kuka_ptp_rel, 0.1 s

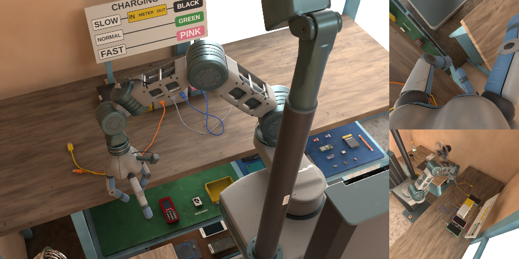R joints 4 -75 41 86 -26 58 -5, 272 408 29, -26 -4 -96, -13 99 -1, 22, tips 0 -20 158, 124 0 138, 0 21 158, -124 0 138. Torso joints 582. Base. Camera -489 534 1123, 62 -26 -74, -38 -92 0

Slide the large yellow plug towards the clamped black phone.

PTP_REL {A1 -0.08, A2 -1.19, A3 -0.72, A4 1.08, A5 0.20, A6 -0.67, A7 0.97}
GRIP(21.7)
